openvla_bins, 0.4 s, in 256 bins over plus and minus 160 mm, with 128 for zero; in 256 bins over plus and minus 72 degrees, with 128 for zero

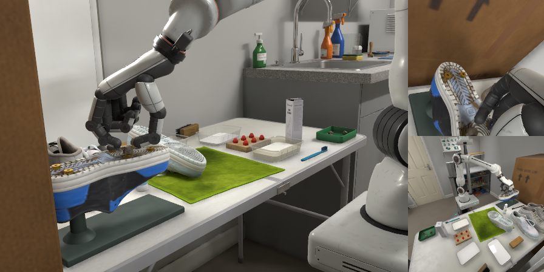R -146 25 770, 0 97 24, -100 -1 4, 8, tips 24 45 155, 25 88 156, 9 62 105, -14 57 94, -31 57 83. Base. Camera 1072, -3 -97 -24

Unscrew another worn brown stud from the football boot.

129 128 128 129 163 137 15 128 128 128 128 128 128 128 128 128 128 128 128 129 127 129 128 128 128
